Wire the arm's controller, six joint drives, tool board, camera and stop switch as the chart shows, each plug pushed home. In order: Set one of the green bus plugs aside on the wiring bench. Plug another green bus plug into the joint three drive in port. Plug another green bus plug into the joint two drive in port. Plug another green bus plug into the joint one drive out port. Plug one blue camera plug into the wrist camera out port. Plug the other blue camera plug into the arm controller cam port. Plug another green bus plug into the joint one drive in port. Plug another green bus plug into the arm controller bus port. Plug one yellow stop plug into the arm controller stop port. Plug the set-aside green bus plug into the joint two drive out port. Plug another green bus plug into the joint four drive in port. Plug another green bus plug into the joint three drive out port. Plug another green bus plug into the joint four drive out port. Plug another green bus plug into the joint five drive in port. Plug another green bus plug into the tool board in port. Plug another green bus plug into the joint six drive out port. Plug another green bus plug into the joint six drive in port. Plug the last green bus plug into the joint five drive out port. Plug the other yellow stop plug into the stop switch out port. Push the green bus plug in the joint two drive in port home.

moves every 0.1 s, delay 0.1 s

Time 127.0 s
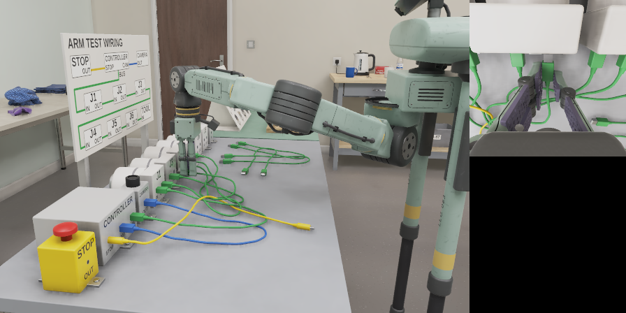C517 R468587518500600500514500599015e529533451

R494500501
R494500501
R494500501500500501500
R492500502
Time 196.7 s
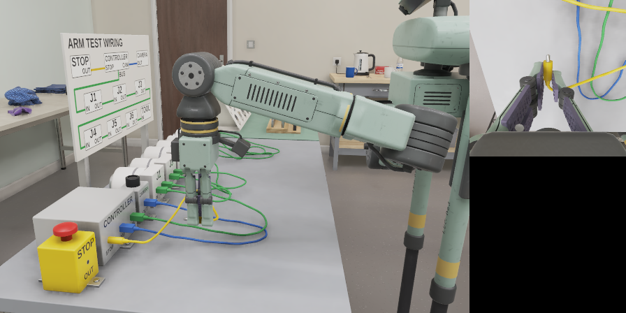C517 R484576414500600500513500599012e571538405

B501534500
B500532500
B500527500
B500522500
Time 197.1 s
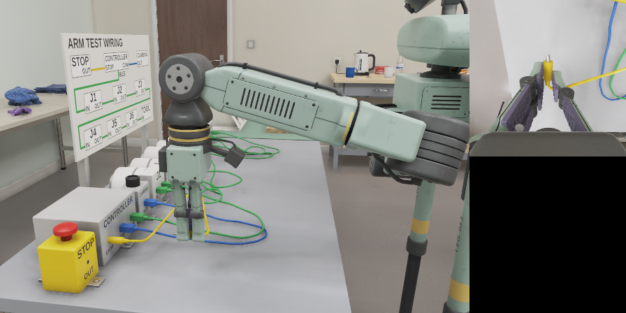C517 R482576399500600501513499599012e568538388

B500517500
B500512500
hold
hold
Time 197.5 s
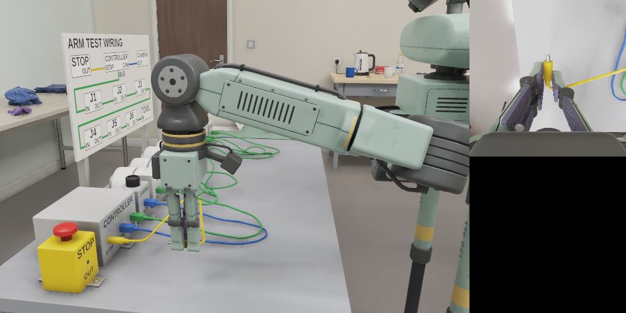C517 R481576394500600501513500599012e568538383

hold
hold
hold
R492503500500500500500
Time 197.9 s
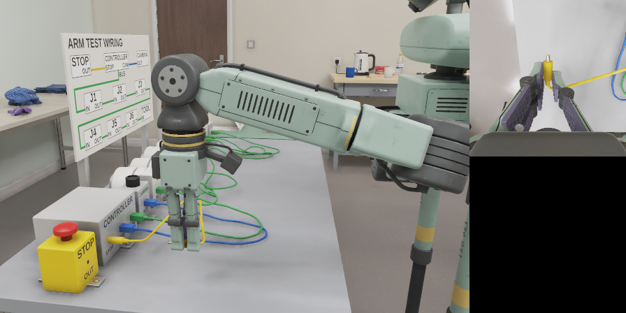C517 R481576394500600500513500599012e567538383

R482506502
R470511503
R461515503e465505512
R455517504e460506516
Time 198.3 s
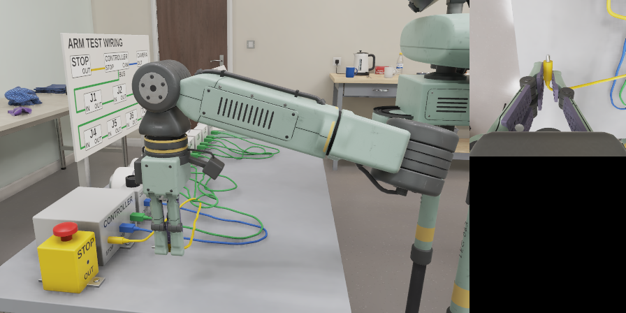C517 R472579395500600501513499599012e561540384

R456517505e461507518
R459515506e464506519
R466512505
R476507503
